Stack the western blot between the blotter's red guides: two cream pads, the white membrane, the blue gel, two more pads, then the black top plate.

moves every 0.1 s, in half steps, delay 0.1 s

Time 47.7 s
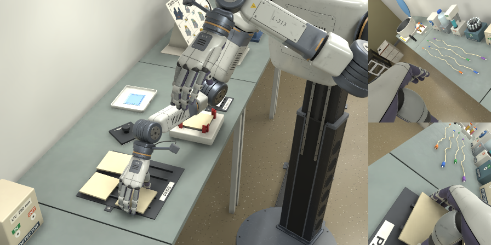C535 R459758505499600496462496408096t515488623i521603625m504601625r487601621l472596607e518710593 L501633466500600500566500575096t515512623i521394624m504394625r487393622l472396602e591618461

R500492500r501498501
R500478500
R500452502
R504430507
R515414527m500496500r500499500
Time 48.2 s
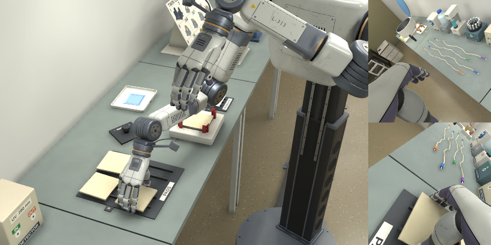C535 R459754505499600496462496408096t515488623i521603625m504601625r488601621l472597606e518710593 L501633466500600500566500575096t515512623i521394624m504394625r487393622l472396602e591618461

R527416551
R539432577500498500500e522514565
R549452593
R555474602
R556486606
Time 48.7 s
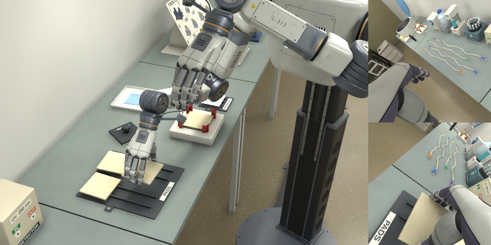C535 R466736518498600496462495408096t515488623i521603625m504601625r487601621l472597606e521712606 L501633466500600500566500575096t515512623i521394624m504394625r487393622l472396602e591617461

R556496606
R557500608502498500500
R559502607e563490602
R557502610e569482601
R557502608500498498500e575474597
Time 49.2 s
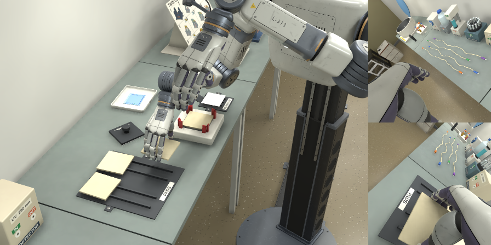C535 R479734543498600496463495407096t515488623i521603625m504601625r487601621l472597606e534712631 L501633466500600500566500575096t515512623i521394624m504394625r487393622l472396602e591618461

R556500606e577462597
R558500605502498500500e580454596
R556500604502498500500e583444591
R556502606e590436585
R556502606e595424580
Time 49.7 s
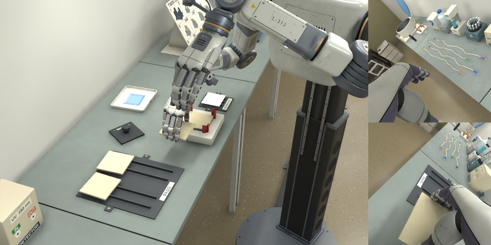C535 R493734569498600496464496407096t515488623i521603625m504601625r487601621l472597606e554703654 L501633466500600500566500575096t515512623i521394624m504394625r487393622l472396602e591618461

R556504606500498500500e595416572
R554506604e594414558
R549510593e590426534
R541514577e574440519
R529516553e549458509
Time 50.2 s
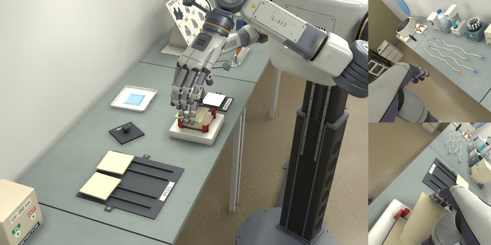C535 R506735594498600496465495406096t515488623i521603625m504601625r487601621l472597606e577683670 L501633466500600500566500575096t515512623i521394624m504394625r487393622l472396602e591618461

R516518531e526476504
R505512513e508492500
hold
R500502500502500500500
hold
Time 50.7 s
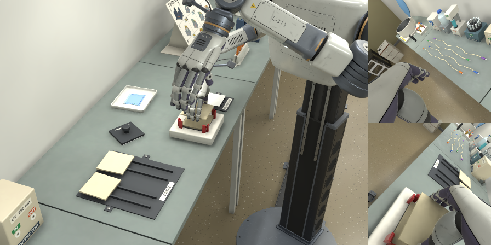C535 R510739602498600496465495406096t515488623i521603625m504601625r487601621l472597606e584678671 L501633466500600500566500575096t515512623i521394624m504394625r487393622l472396602e591618461

hold
hold
R500506500
R500512500
R502524500t501512503i499495501m501496501
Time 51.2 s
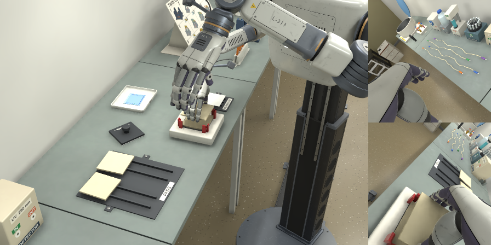C535 R510739602498600497465496406096t515488623i521603625m504601625r487601621l472597606e584678671 L501633466500600500566500575096t515512623i521394624m504394625r487393622l472396602e591617461

R500532500
R500538500
R500536502500498500500
R500530500
R500520500t499511503i500494502r500498501
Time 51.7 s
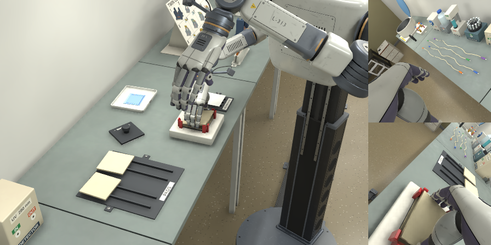C535 R510747602499600497466496406096t516489623i521603625m504601626r487601621l472597606e583680669 L501633466500600500566500575096t515512623i521394624m504394625r487393622l472396602e591617461

R502510500
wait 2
R500500500
Rt500512503i500494501m500496500r500499500
Rt500506502i500497501m500498500
R500498500t500499500i500501500m501500500r500499500
Rt500498499i500502499m500502500r500502500l500502499
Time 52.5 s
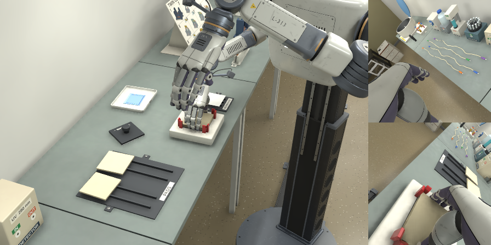C535 R511749602498600496466496406096t515488623i521603625m504602626r487602622l472597606e583681669 L501633466500600500566500575096t515512623i521394624m504394625r487393622l472396602e591617461

R500496500t500496498i500503498m500504499l500504498
R500492500t500495498i500506497m500505499r500505500
R500484500500500498500t500497498i500506497
R500468502t500499499m500503499r500505499l500506497
R499452504499500496500t500501500m500502499l499509495e500486510
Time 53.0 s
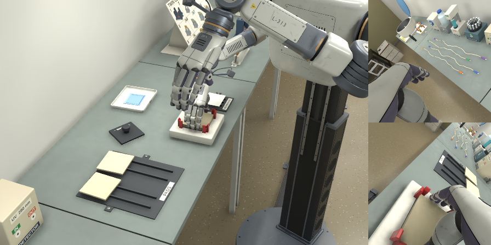C535 R511747602499600496466496406096t515483621i521604625m505606625r487606622l472600605e583680669 L501633466500600500566500575096t515512623i521394624m504394625r487393622l472396602e591617461

R505444519t502501501r500503499e508470517
R513452544501502496500m500501500l500504498
R522466575e543442515
R527478596501502496500t498501500e569462486
R532488609l500502499e581484460
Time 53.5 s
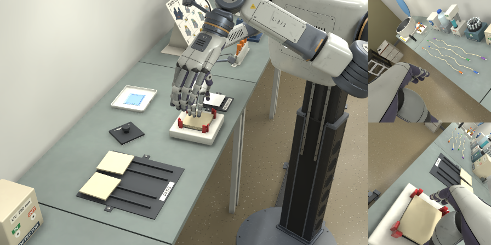C535 R513736609501600496465497406096t517484621i521605625m505609624r487610620l472607600e587672673 L501633466500600500566500575096t515512623i521394624m504394625r487393622l472396602e591618461

R535494611499502496500e573496454
R535504611501502496500e552500461
R533512611501502494500l500499500e535500473
R530528608e519502483
R528546598e506504492
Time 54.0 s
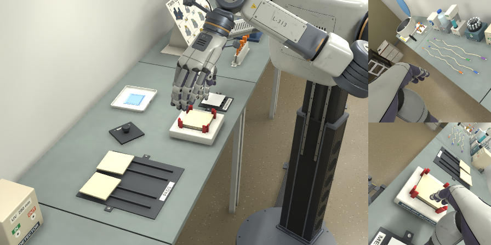C535 R521735636504600496464498407096t515485621i521605625m505609624r487610620l472608600e603669664 L501633466500600500566500575096t515512623i521394624m504394625r487393622l472396602e591617461

R523562579
R516570552
R506564525
R502548510
R500526502
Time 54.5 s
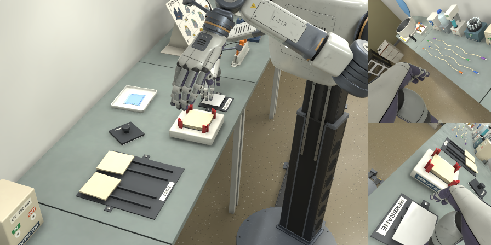C535 R526749652505600496464498407096t515485621i521605624m505609624r487610620l472607600e602673663 L501633466500600500566500575096t515512623i521394624m504394625r487393622l472396602e591618461

R500512500
hold
hold
hold
R498506500500502500500
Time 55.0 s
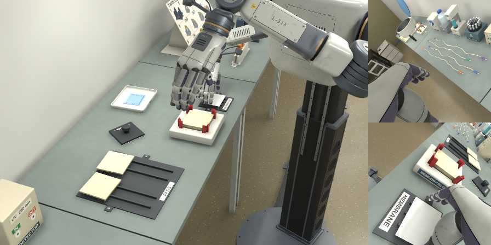C535 R526753653505600496464498407096t515485621i521605624m505609624r487610620l472607600e601675662 L501633466500600500566500575096t515512623i521394624m504394625r487393622l472396602e591617461

R498516500
R498522500502502500500
R498522500
hold
R500506500
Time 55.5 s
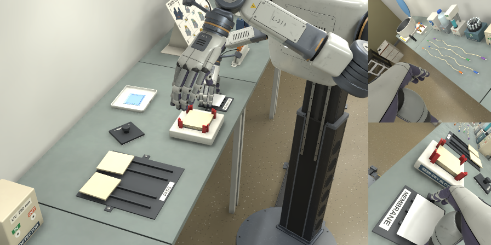C535 R525757653506600497463499407096t515485621i521605624m505609624r487610620l472607600e600676662 L501633466500600500566500575096t515512623i521394624m504394625r487393622l472396602e591617461

hold
R502500500
hold
Rt500511503i500488501m499488501r500487501l500491506
Rr500486501
Rm500490501
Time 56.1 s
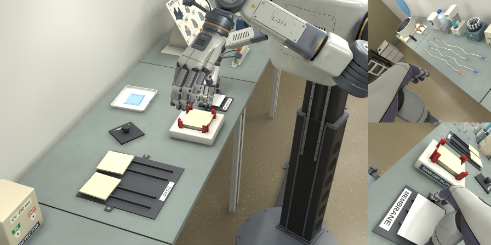C535 R525757653505600497463499407096t515487622i521603625m504607625r487607621l472606601e600677662 L501633466500600500566500575096t515512623i521394624m504394625r487393622l472396602e591617461

Rt500504501m500495500r500495500l501494503
Rt500506500m500495500r500496500
Rl500497502
Rt500505500
Rt500504501i500496500m500498500r500493500l500494502
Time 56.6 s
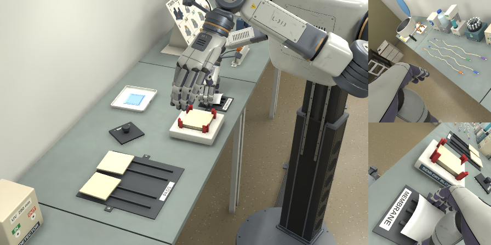C535 R525757653506600497463499407079t515499624i521593625m504593625r487593621l473595607e600677662 L501633466500600500566500575096t515512623i521394624m504394625r487393622l472396602e591617461

Rt500508501i500493500m500497500r500493500l500494502
hold
Rt500504500m500498500r500497500l500497501
Rm500498500r500497500l500497500
Rt500499499m500498500r500497500l500497500
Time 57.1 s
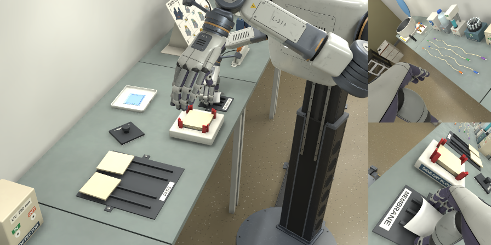C535 R525757653506600497463499407066t515508625i521586625m504590625r487586621l472588609e600677662 L501633466500600500566500575096t515512623i521394624m504394625r487393622l472396602e591617461

Rt500498499m500498500r500497500l500497500
Ri500499500m500498500r500497500l500498500
Rt500499500i500498500m500498500r500497500l500497500
R500496500t500501500l500498500
R500486500t500500501i500501500m501500500r500501500l500503500
R500466500t500499500i500504500m500502500r500506500l501505500
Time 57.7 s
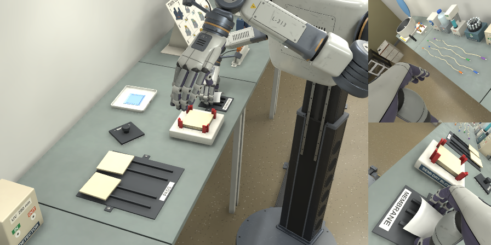C535 R525756653506600497463499407065t515506624i521584625m504587625r487582621l472582609e600676662 L501633466500600500566500575096t515512623i521394624m504394625r487393622l472396602e591617461

R499440496500496500500t500498500i500505500m500503500r500508500l501505500
R495418487498484500500e506484507
R488404468498460499500r500503500l500503499e485510506
R480408449500438498500l499503499e458536506
R474428432500422500500e430534525
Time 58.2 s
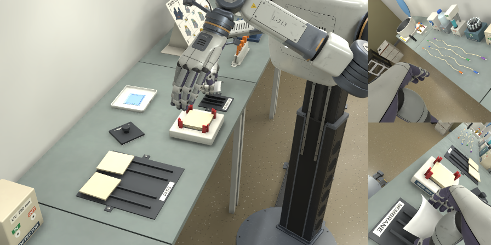C535 R524739649506600497478499402070t515504624i521589625m504590625r487590622l473589609e601673663 L501633466500600500566500575096t515512623i521394624m504394625r487393622l472396602e591618461

R469452423500418500500e409522542
R468474417500416498500e389516551
R468488417500418498500
R470496417500418500500
R469498413498418500500e349506532
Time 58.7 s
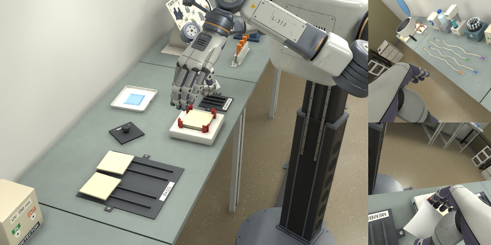C535 R517731630506600502545499411071t515504624i521589625m504590625r487590622l472591608e579679672 L501633466500600500566500575096t515512623i521394624m504394625r487393622l472396602e591617461

R468500407500418500500
R465502406500422498500e323502501
R466504409500432500500e326488488
R472506425498450500500e356482481
R481510447498468500500e399482481
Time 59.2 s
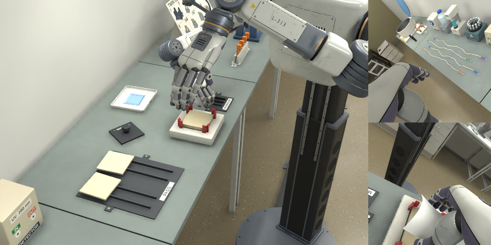C535 R509731609504600506589499455071t515504624i521589625m504590625r487590622l472591608e540680675 L501633466500600500566500575096t515512623i521394624m504394625r487393622l472396602e591617461

R491508469498484499500e443490487
R497504486e474492494
hold
hold
hold
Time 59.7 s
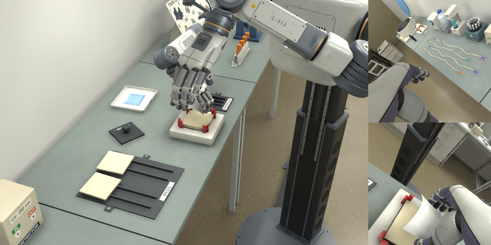C535 R507732603504600506594499465071t515504624i521589625m504590625r487590622l472591608e525677672 L501633466500600500566500575096t515512623i521394624m504394625r487393622l472396602e591617461

R500508500
R500518502500500502500
R500532502
R500540502
R498546500
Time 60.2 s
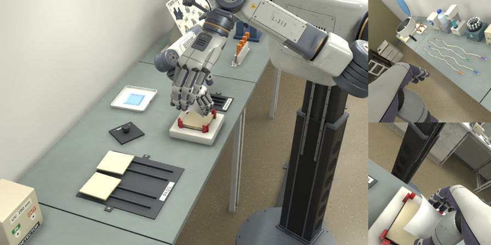C535 R507737604503600506594499465071t515504624i521589625m504590625r487590622l472591608e525678672 L501633466500600500566500575096t515512623i521394624m504394625r487393622l472396602e591617461

R500544500
R500536500
R500526500
R500514500
hold
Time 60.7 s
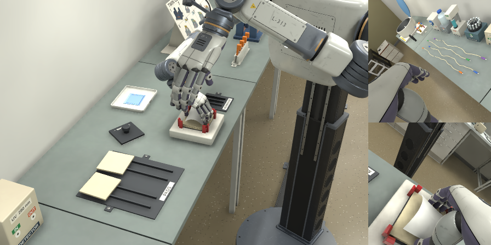C535 R507745604503600506594499465071t515504624i521589625m504590625r487590622l472591608e526680670 L501633466500600500566500575096t515512623i521394624m504394625r487393622l472396602e591617461

hold
Rt500494500i500506500m500507500r500506500l500505498
Rt500485499i500511500m500515499r500515500l500511495
Rt500487499m500518499l500511495
Rt500492499m500516499r500508500
Ri500504499m500504500r500502500
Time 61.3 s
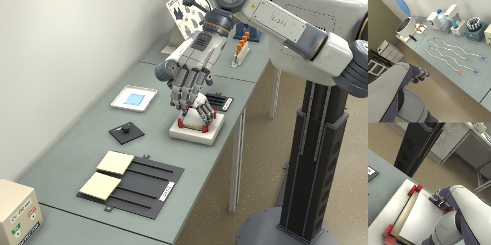C535 R507746604503600506594499465094t515492624i521600626m504603625r487602622l472601604e526681670 L501633466500600500566500575096t515512623i521394624m504394625r487393622l472396602e591618461

Rm500498501
Rm500495501
hold
Ri500501500
hold
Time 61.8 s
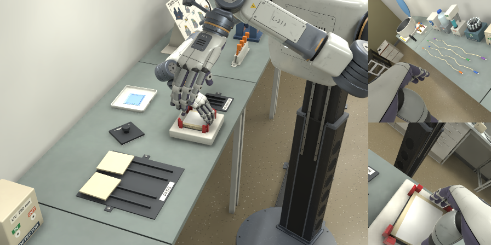C535 R507746604503600506594499465096t515490624i521604625m504605625r487605622l472603603e526681670 L501633466500600500566500575096t515512623i521394624m504394625r487393622l472396602e591617461

R500496500
R500490500
R500482500
R500470500
R500460500
R500462500
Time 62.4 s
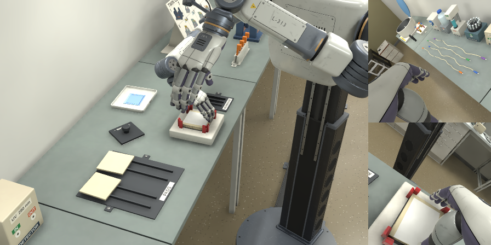C535 R507741604503600506594500465096t515490624i521604625m504605625r487605622l472603603e526680671 L501633466500600500566500575096t515512623i521394624m504394625r487393622l472396602e591617461

R500474500
R500488500
hold
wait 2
Ri499500500m500493500r500499500
Rt500499500i497501500m500468494r500480500l501492504
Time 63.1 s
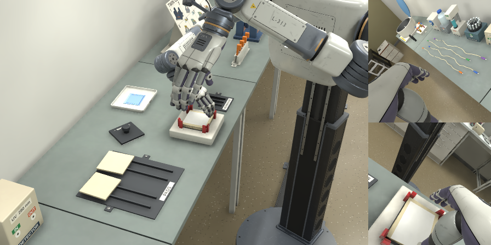C535 R507737604503600506594499465096t515490624i521604625m504605625r487605622l472603603e525678672 L501633466500600500566500575096t515512623i521394624m504394625r487393622l472396602e591617461

Ri496501499m501446472r501449485l503465505
Rt500498499i496501499m502450455r502441460l507440486
Rm502472461r503459447l506447460
Rt500499500m501492478r502485459l505472455
Rm500498493r501498481l500496471
